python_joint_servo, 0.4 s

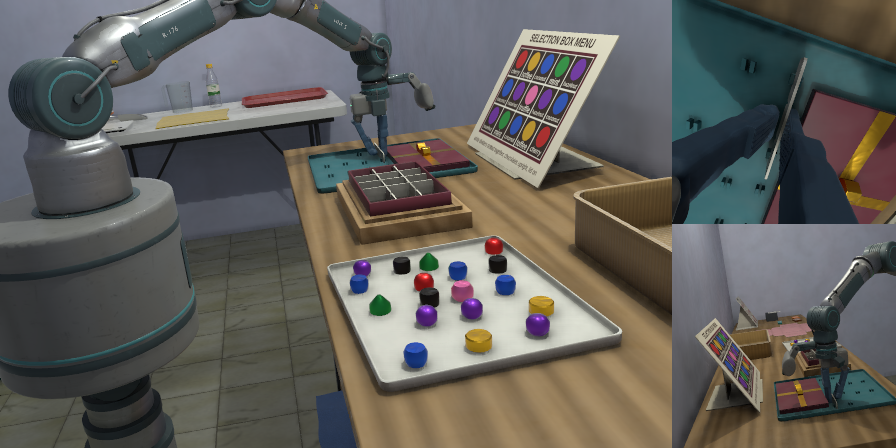R joints -18 65 55 0 59 128, 727 229 16, 1 0 -100, 94 -34 0, 8. Torso joints 157. Base. Camera -7 -1086 376, 39 86 -33, 89 -44 -11
arm.servo_j([-0.317, 1.129, 0.966, 0.002, 1.035, 2.237])
arm.gripper.move(0.008)
torso.move(0.157)
base.move(0.000, 0.000, 0.000)

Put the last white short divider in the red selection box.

arm.servo_j([-0.318, 1.134, 0.964, 0.002, 1.034, 2.238])
arm.gripper.move(0.000)
